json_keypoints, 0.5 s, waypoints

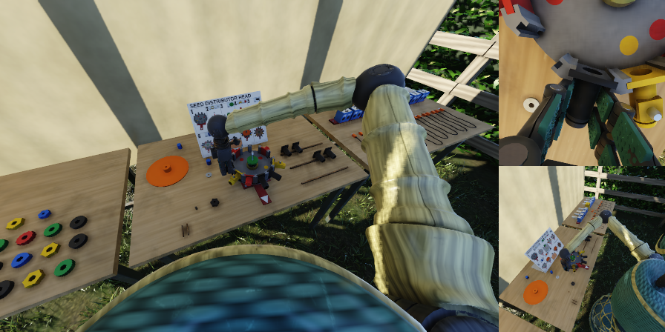R 647 72 906, 0 0 -100, -95 -31 0, 27. Base. Head -4 48. Camera 129 -5 1492, 67 -4 -74, -6 -100 0
{"arm": {"points": [647.2, 72.1, 1025.8, 669.6, 79.7, 905.8, 624.7, 65.0, 905.8]}, "base": [0.0, 0.0, 0.000], "head": [-0.064, 0.838]}

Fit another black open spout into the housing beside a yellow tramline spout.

{"arm": {"points": [647.2, 72.0, 1022.9, 665.1, 78.2, 902.9, 629.5, 66.5, 902.9]}}
